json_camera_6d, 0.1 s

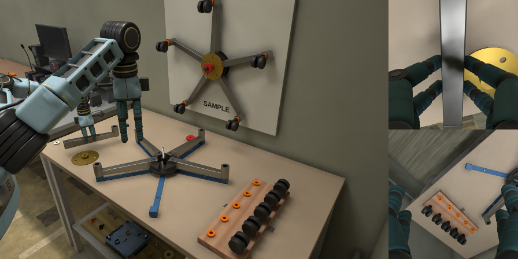R -163 -13 711, 1 89 46, -20 -45 87, 112, tips 19 -66 131, 19 66 131, -19 66 131, -19 -66 131. L -515 43 1335, 1 89 46, 49 40 -78, 18, tips 18 17 130, 19 -18 131, -19 -18 131, -19 18 130. Base. Camera 715, -1 -89 -46
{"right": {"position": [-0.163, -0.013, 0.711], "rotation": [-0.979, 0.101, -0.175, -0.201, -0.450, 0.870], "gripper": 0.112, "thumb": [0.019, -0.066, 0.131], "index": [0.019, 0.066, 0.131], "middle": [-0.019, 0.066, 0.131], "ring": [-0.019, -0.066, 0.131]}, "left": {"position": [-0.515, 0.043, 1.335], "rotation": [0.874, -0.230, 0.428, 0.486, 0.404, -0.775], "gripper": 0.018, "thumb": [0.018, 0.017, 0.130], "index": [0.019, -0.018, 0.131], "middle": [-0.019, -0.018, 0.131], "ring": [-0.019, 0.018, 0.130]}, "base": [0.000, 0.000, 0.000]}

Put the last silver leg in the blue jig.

{"right": {"position": [-0.163, -0.013, 0.710], "rotation": [-0.979, 0.102, -0.174, -0.202, -0.451, 0.869], "gripper": 0.112, "thumb": [0.019, -0.066, 0.131], "index": [0.019, 0.066, 0.131], "middle": [-0.019, 0.066, 0.131], "ring": [-0.019, -0.066, 0.131]}, "left": {"position": [-0.483, 0.045, 1.302], "rotation": [0.956, -0.143, 0.256, 0.293, 0.435, -0.851], "gripper": 0.004, "thumb": [0.018, -0.012, 0.114], "index": [0.019, 0.025, 0.100], "middle": [-0.019, 0.025, 0.101], "ring": [-0.019, -0.024, 0.101]}, "base": [0.000, 0.000, 0.000]}
